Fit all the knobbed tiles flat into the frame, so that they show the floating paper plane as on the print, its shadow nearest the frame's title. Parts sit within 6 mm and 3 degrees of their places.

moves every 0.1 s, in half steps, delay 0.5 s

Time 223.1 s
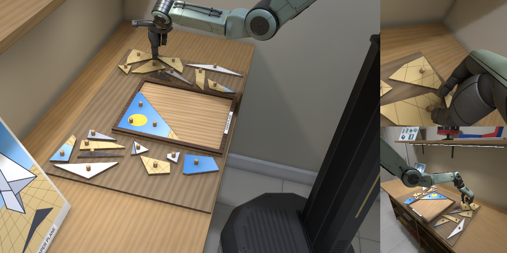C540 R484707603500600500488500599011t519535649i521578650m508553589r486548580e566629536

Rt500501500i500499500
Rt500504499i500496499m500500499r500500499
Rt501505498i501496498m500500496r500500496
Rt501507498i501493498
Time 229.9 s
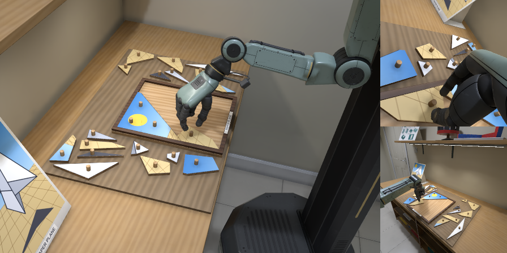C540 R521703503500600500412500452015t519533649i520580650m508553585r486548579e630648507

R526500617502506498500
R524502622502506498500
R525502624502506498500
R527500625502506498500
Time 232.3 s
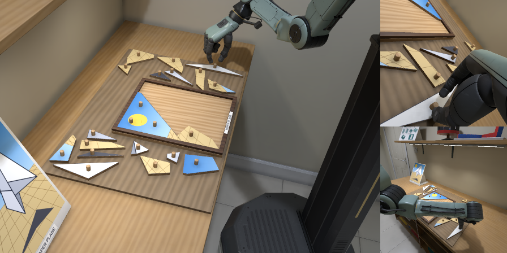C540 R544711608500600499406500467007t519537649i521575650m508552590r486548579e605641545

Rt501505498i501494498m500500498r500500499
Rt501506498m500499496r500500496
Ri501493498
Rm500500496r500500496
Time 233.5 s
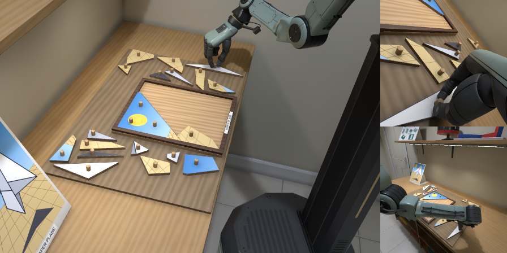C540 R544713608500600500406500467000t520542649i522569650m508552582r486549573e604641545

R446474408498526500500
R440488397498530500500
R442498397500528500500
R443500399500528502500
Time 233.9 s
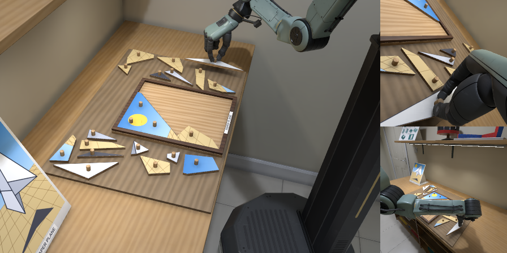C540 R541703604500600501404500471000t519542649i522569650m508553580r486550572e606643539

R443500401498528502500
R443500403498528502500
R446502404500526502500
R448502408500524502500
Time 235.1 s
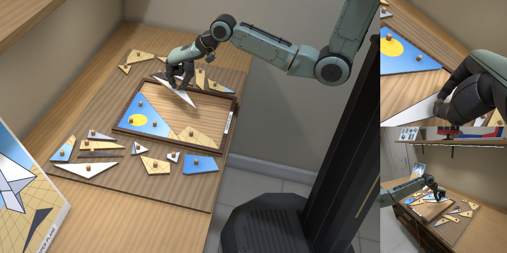C540 R505700541501600501405501532000t519542649i522569650m508553580r486550572e617649510

hold
R500500500498500500500
hold
R501508504
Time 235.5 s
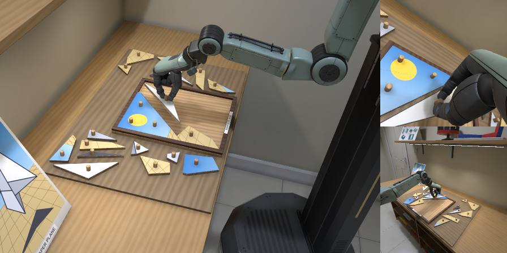C540 R498700529500600501410500543000t520542649i522569650m508553580r486550572e613649510

R502520510
R501530508500502500500
R501534504
R500532500
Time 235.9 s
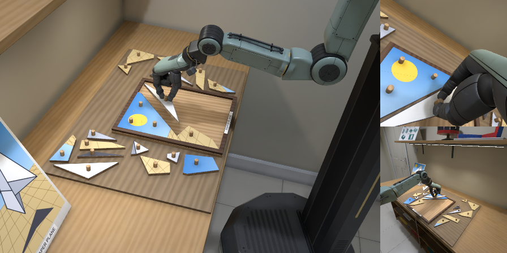C540 R498700529500600500410500543000t520542649i522569650m508553580r486550572e613649510

R500526500
R499516496
R497508492
R494502489
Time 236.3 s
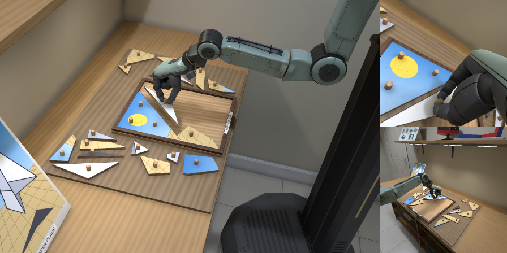C540 R498706530500600500410500543000t520542649i522569650m508553580r486550572e613649510

R494500487
R496500489
R497500492
R497502496
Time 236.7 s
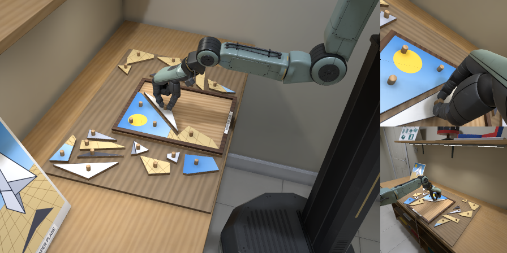C540 R498710530500600500410500543000t520542649i522569650m508553580r486550572e612649510

R500504498
hold
hold
Ri501495499
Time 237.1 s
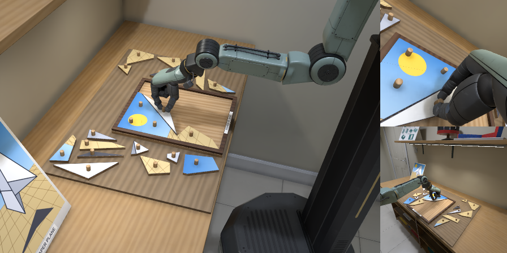C540 R497710527500600500410500543000t519542649i522569650m508553580r486550572e611648510

R498500500t500503499i500498499
Rt500499500i500500499
Ri500501500
Rt500499500i500501500
Ri500501500
Rt501498500i500502500
R500496500t501495500i499506500m500500502r500500501
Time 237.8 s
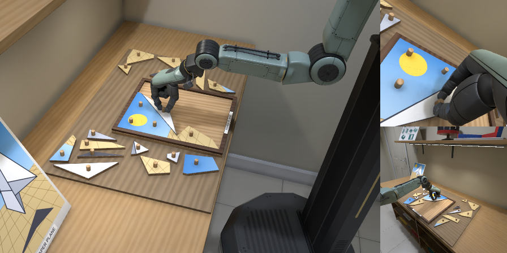C540 R497710527500600500410500543000t519542649i521569650m508553580r486550572e611648510

R500482500t501491499i499509500r500499504
R502468502500498500500t500494500m500501504r500499506
R509464517500488500500i499505500m499501504r500499506
R517468536500478500500m499501504
R523480549500470500500r500500502
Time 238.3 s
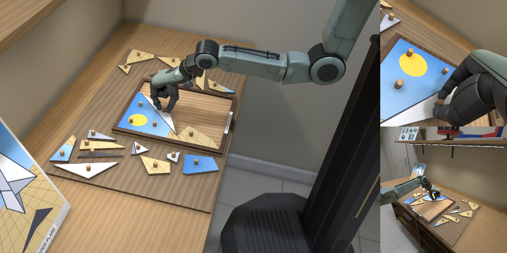C540 R496710527500600500410500543005t519538649i521572650m508553580r486550572e611648510

R527492556500464500500m500500502r500500501
R525496556500464500500m500500502r500500501
R525498556500464500500
R527500560502462498500m500500502
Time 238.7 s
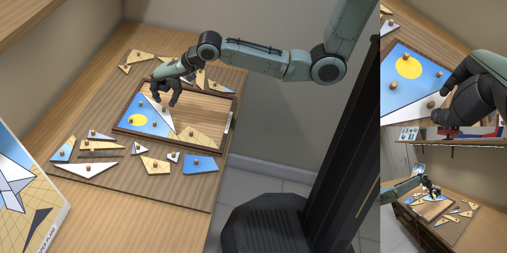C540 R498703531500600500406500535016t519532649i520580650m508554585r486548578e613649510

R530500562502460498500m500499502
R530500562500458500500
R531500568500456500500
R534500575500452498500
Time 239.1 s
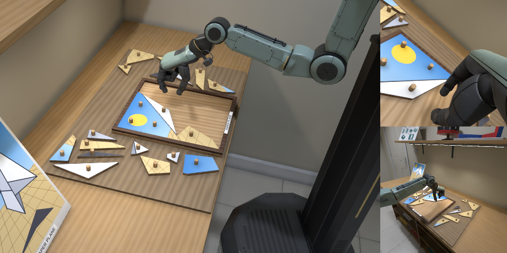C540 R504701543499600500400499508016t519532649i520580650m508554587r486548579e614649512

R537500581502448498500
R538500586502444498500
R541500592500440498500
R541502592500442498500
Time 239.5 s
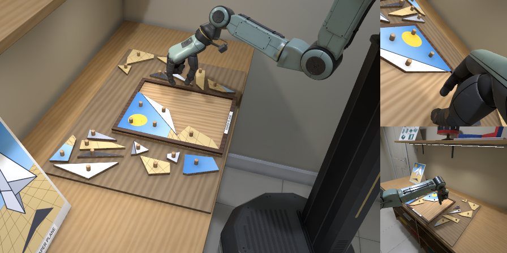C540 R511701558499600500403499476015t519532649i520580650m508553589r486548580e608648518

R541502588502444498500
R536504577502450498500
R530506566502456498500
R521504545501470496500
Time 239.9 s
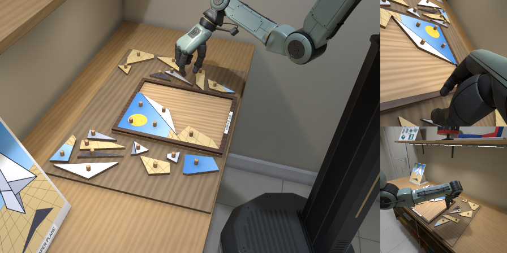C540 R520701577499600500422499438015t519532649i520580650m508553589r486548580e597643535

R508500519501486496500
R500500502502496498500
R500500498
hold
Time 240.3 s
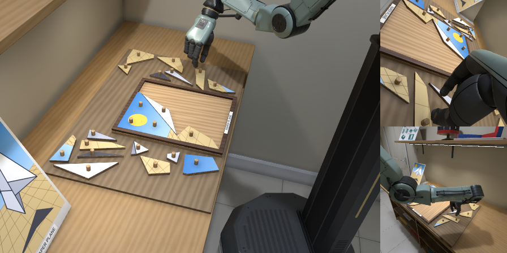C540 R528702594498600499451499413015t519532649i520580650m508553589r486548580e588633554

R498514500t500505500i500496500
R496538501t500506500i500495500
R496548501t500506500
R498542500t500506500i501495500
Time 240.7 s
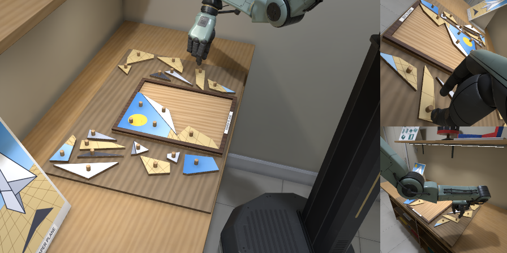C540 R529702596500600500457500410015t519532649i520580650m508553589r486548580e586630557

R500526500t500505500i501495500
R500512500t500505500i501495500
R500506500t500506500i500495500
Rt500506500i500495500
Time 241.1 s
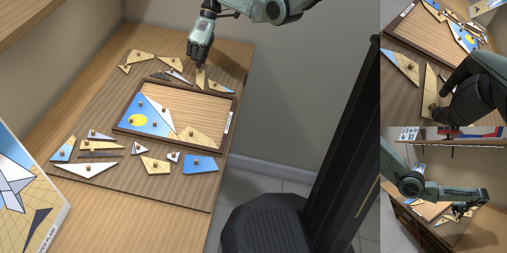C540 R529709597500600500457500410008t519537649i521576650m508553589r486548580e585628559

Rt500503499i500497499
Rt501505498i501495498m500500497r500500497
R502500498m500500496r500500496
Rt500508498i501492498
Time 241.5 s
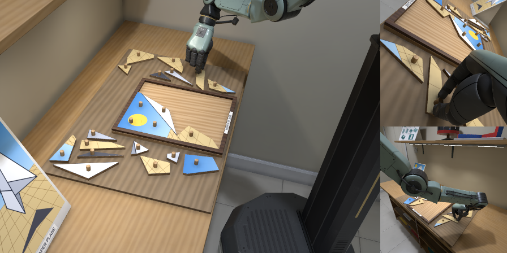C540 R529713597500600500457500410000t519543649i522571651m508553589r486548580e583627561

Rt500508498m500500496r500500497
Rm500500496r500500497
hold
R500488500t501508498m500500497r500501497
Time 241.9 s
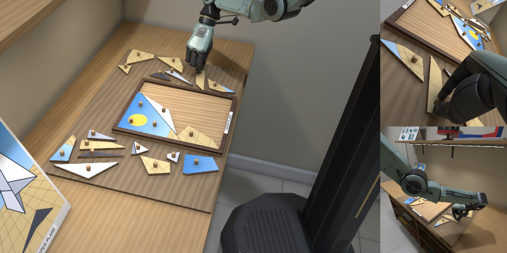C540 R529713597500600500457500410000t520543649i521570650m508553587r486548577e584627560

R500468500
R500456490
R505452473500502500500
R511458451500504500500
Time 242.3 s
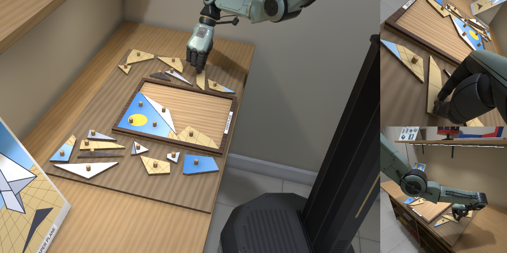C540 R529713596500600500457500410000t519544649i521570651m508553583r486548574e584627560

R514470430500504500500
R515482418500504500500
R517490405498506500500
R521498392498508498500
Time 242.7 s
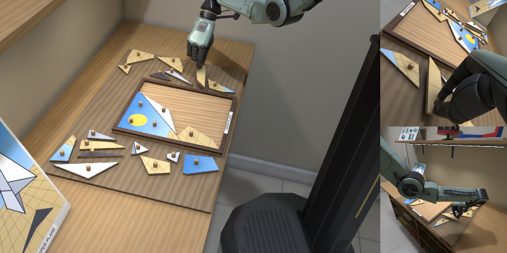C540 R529705594500600500456500410000t519544649i521570651m508553581r486549572e587632555

R524502386498506498500
R523500384498506500500
R522500386498508500500
R524502386498508500500
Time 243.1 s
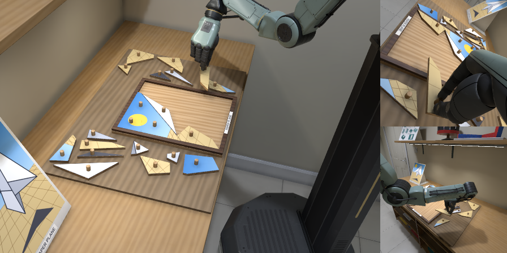C540 R532699576500600501452501412000t519544649i521570651m508553581r486549571e596642538

R524502388498506500500
R522502388498506500500
R519500403498506500500
R517500426498506500500
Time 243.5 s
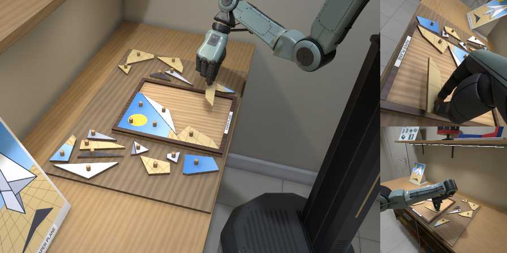C540 R537699551500600501448501415000t519544649i521570651m508553581r486549571e610648519

R508502458
R501502486
hold
hold
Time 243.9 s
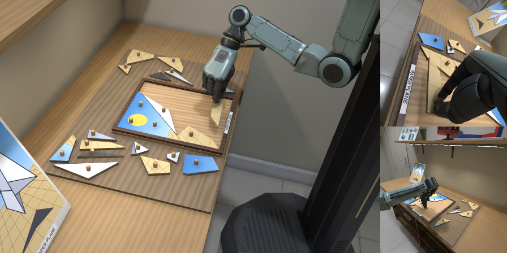C540 R542699527501600501443501418000t519544649i521570651m508553581r486549571e625649505

R500500500
hold
R500498500e500508500
R500498500e498516500
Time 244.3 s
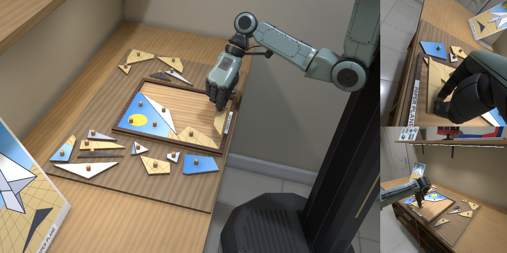C540 R543700521500600500442501418000t519544649i521570651m508553581r486549571e629648503

Re498524500
Re496530503
R500498500e494534503
Re494536503
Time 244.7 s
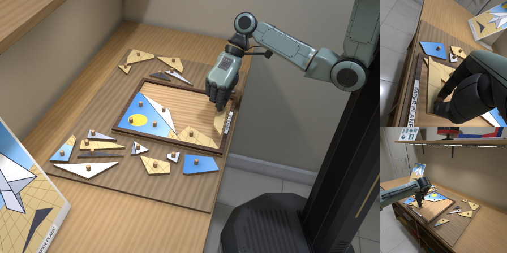C540 R543700521500600500442500418000t519544649i521570651m508553581r486549571e629649503

Re492538503
Re493540505
Re491540506
Re489540506
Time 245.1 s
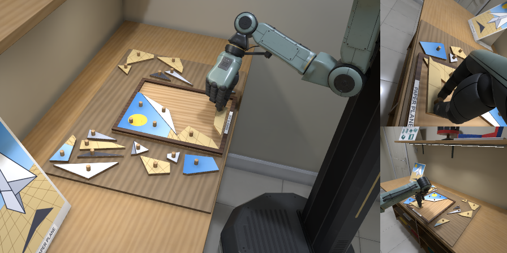C540 R543699521500600500442500418000t519544649i521570651m508553581r486549571e628655503

Re489538506
Re489534506
R500502500e491528506
Re494520503
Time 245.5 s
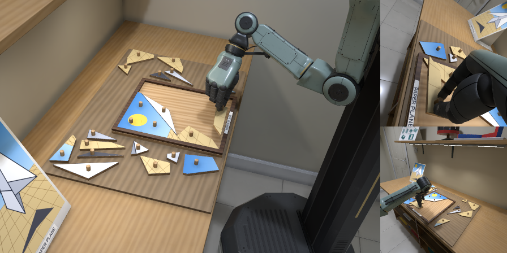C540 R543699521500600500442500418000t519544649i521570651m508553581r486549571e627662504

hold
hold
hold
hold
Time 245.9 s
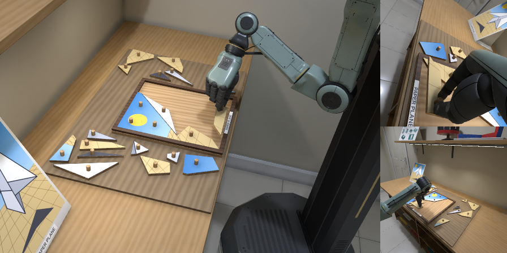C540 R543699521500600500442500418000t519544649i521570651m508553581r486549571e625671506

R498514502500502500500
R497526505500504500500
R499532504
R500534502
R500532500
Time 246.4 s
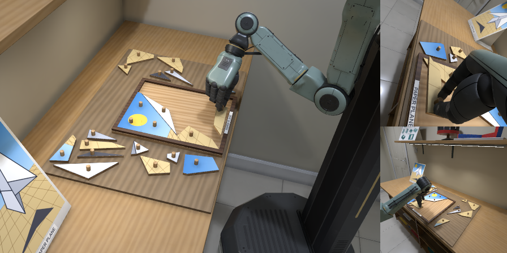C540 R543699521500600500442500418000t519544649i521570651m508553581r486549571e624672506

R500526498
R501516492
R502506487
R501500484
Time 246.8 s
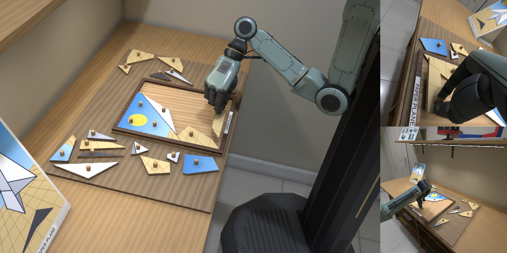C540 R543705522500600500441500419000t519544649i521570651m508553581r486549571e626672505

R501500484
R501500484
R501500484
R502500487
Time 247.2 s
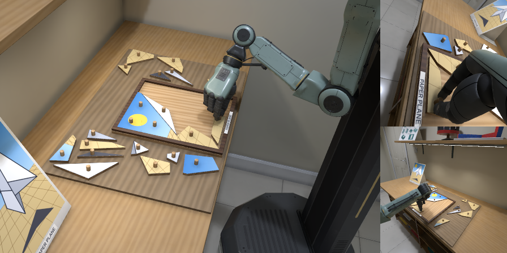C540 R543710521500600500441500419000t519544649i521570651m508553581r486549571e628672504

R501502492
hold
R500504500
hold
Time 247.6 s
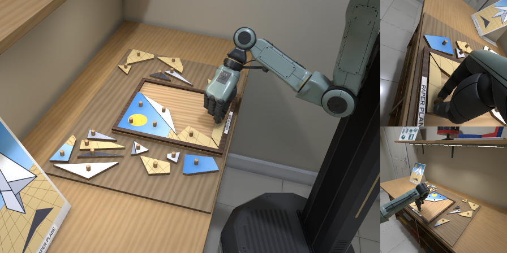C540 R543710517500600500441500419000t519544649i521570651m508553581r486549571e630672503

hold
R500502500t501504499i501496499
R500500500t500499500i500499500
Ri500501500
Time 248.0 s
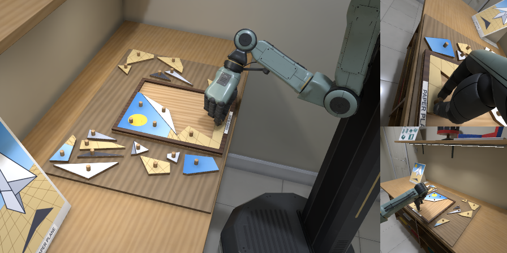C540 R543710516500600500441500419000t519544649i521570651m508553581r486549571e630672503

Rt500499500
Ri500501500
Rt500499500i500502500
Rt500495500i499506500m500500501
R500498500t500492499i498509499m500499504r500499504
R500484500t500491500i498512499m500499506r500499506
R498468498500502500500i499506499m500500506r500499506
R480462493500508500500t501497500i500501500m500500503r500500504
R457468488500516500500m500500503r500500503
R423480478500528500500m500500502
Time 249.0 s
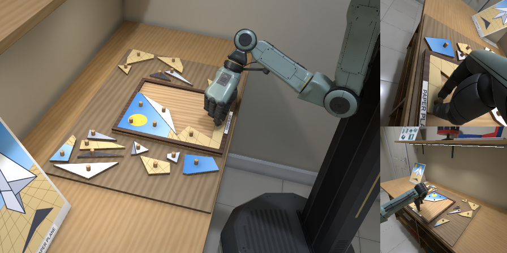C540 R543710516500600500441500419005t519540649i521574651m508553581r486549572e630672503

R397490468498538500500i500498500
R386496464498542502500
R383498463500544502500
R385498462500544502500
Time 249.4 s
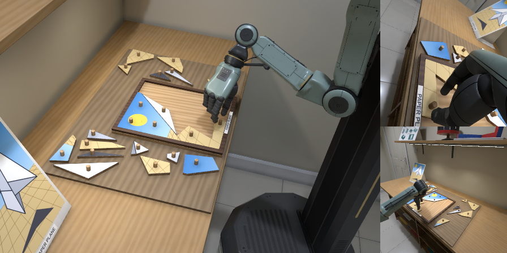C540 R540704515500600500437500422015t519532649i520582650m508552587r487548578e627672505

R386500464499544504500
R384500465501544504500
R384500465500544502500
R384500465501544504500
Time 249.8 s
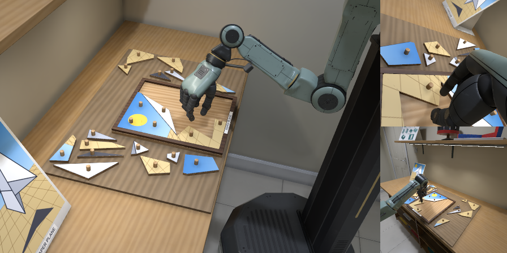C540 R518702508501600500418501443014t520532649i520580650m508552589r487548580e616672510

R383500463501544504500
R383498463501544504500
R386500466500542502500
R397502470500538502500
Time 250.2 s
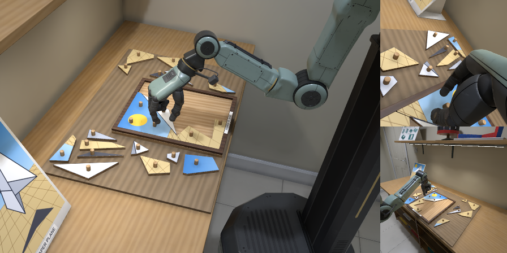C540 R492702500501600500403501474014t520532649i520580650m508552589r487548580e598670509

R409502472501534504500
R418502474501532504500
R427504479500528502500
R444506484502520502500
